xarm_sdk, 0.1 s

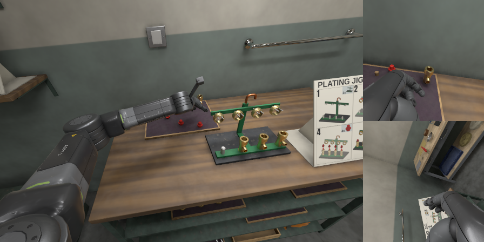R 409 -258 1339, 91 40 10, 40 -81 -43, 96, tips 15 -12 123, 21 106 124, 4 106 125, -13 107 122, -28 104 102. L 690 320 913, 62 -39 -68, -53 -84 0, 30, tips 15 -16 124, 15 -78 125, 6 -43 74, -10 -40 66, -21 -39 60. Base. Head 33 32. Camera 126 49 1316, 64 46 -61, 54 -84 -6
right.set_servo_cartesian([409.3, -258.1, 1338.6, -77.1, -63.9, -78.2])
right.set_gripper_position(850)
right.move_thumb(14.9, -12.0, 123.1)
right.move_index(21.1, 105.6, 124.2)
right.move_middle(3.9, 106.3, 125.3)
right.move_ring(-12.5, 106.7, 121.6)
right.move_little(-28.2, 104.4, 102.2)
left.set_servo_cartesian([689.6, 320.3, 913.1, 180.0, -47.1, -32.3])
left.set_gripper_position(265)
left.move_thumb(15.0, -15.6, 124.3)
left.move_index(14.8, -77.7, 125.4)
left.move_middle(5.8, -43.4, 73.9)
left.move_ring(-9.6, -40.3, 66.1)
left.move_little(-21.0, -38.8, 59.6)
base.move(0.0, 0.0, 0.0)
head.move(32.7, 32.4)

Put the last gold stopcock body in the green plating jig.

right.set_servo_cartesian([409.5, -258.1, 1338.5, -77.0, -63.9, -78.3])
left.set_servo_cartesian([736.1, 351.2, 918.6, 180.1, -47.9, -31.4])
left.set_gripper_position(268)
left.move_thumb(14.9, -15.1, 124.3)
left.move_index(14.8, -77.6, 125.4)
left.move_middle(5.7, -43.8, 73.7)
left.move_ring(-9.6, -40.4, 66.2)
left.move_little(-20.7, -38.7, 59.6)
base.move(0.0, 0.1, 0.0)
head.move(32.6, 32.3)
